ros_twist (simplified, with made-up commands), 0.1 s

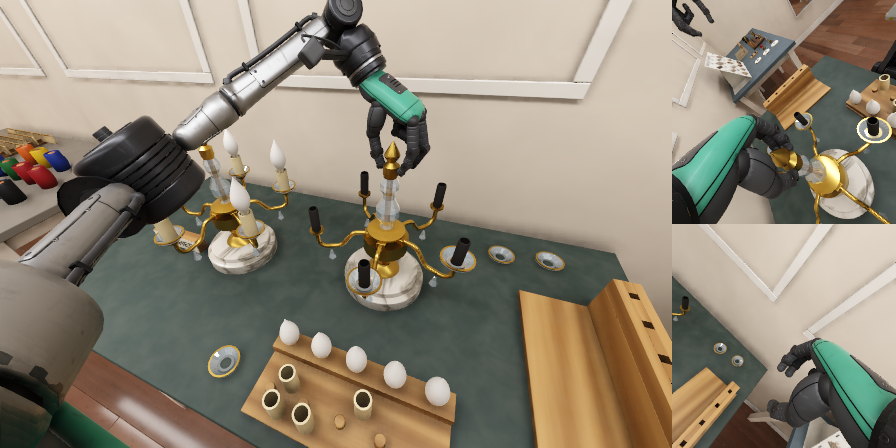R 542 -330 465, 1 0 -100, 98 20 1, 41, tips 15 19 124, 23 75 125, 6 75 125, -10 40 66, -22 39 60. L 565 117 300, -1 0 -100, 15 99 0, 24, tips 16 -27 124, 25 -66 126, 6 -66 125, -10 -41 57, -22 -41 52. Base. Head 23 32. Camera 150 34 519, 69 33 -64, 38 -92 -6

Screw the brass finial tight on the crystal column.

right_twist: {linear: {x: 0.000, y: 0.000, z: 0.000}, angular: {x: 0.00, y: 0.00, z: 0.00}}
right_gripper: {position: 0.042}
right_thumb: {thumb_x: 0.000, thumb_y: 0.000, thumb_z: 0.000}
right_index: {index_x: 0.000, index_y: 0.000, index_z: 0.000}
right_middle: {middle_x: 0.000, middle_y: 0.000, middle_z: 0.000}
right_ring: {ring_x: 0.000, ring_y: 0.000, ring_z: 0.000}
right_little: {little_x: 0.000, little_y: 0.000, little_z: 0.000}
left_twist: {linear: {x: 0.003, y: 0.005, z: 0.001}, angular: {x: 0.06, y: 0.06, z: 1.86}}
left_gripper: {position: 0.028}
left_thumb: {thumb_x: -0.004, thumb_y: 0.011, thumb_z: 0.000}
left_index: {index_x: 0.007, index_y: -0.012, index_z: 0.002}
left_middle: {middle_x: 0.000, middle_y: 0.000, middle_z: 0.000}
left_ring: {ring_x: 0.000, ring_y: 0.000, ring_z: 0.000}
left_little: {little_x: 0.000, little_y: 0.000, little_z: 0.000}
cmd_vel: {linear: {x: 0.000, y: 0.000}, angular: {z: 0.00}}
head: {pan: 0.00, tilt: 0.00}
